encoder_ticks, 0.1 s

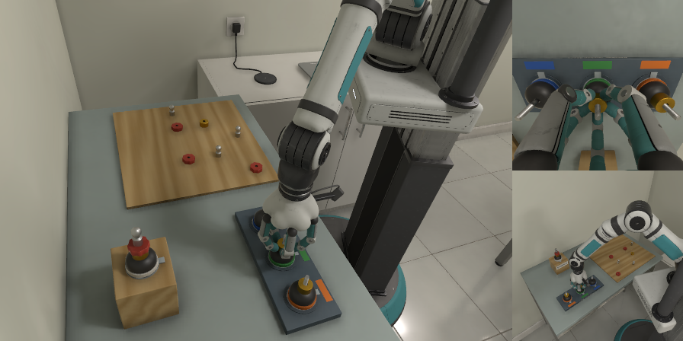R joints -61 44 98 0 38 3, 326 489 63, 0 0 -100, 52 85 0, 21, tips 0 -20 147, 19 -6 147, 10 15 146, -11 15 147, -17 -5 147. Torso joints 777. Base. Camera 410 991 668, -2 -77 -64, -100 -5 8
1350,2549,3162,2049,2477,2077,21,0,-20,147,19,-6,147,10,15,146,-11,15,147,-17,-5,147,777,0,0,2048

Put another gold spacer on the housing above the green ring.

1350,2550,3162,2049,2476,2077,7,0,-11,143,7,-1,141,4,6,140,-4,3,140,-4,-2,140,777,0,0,2048
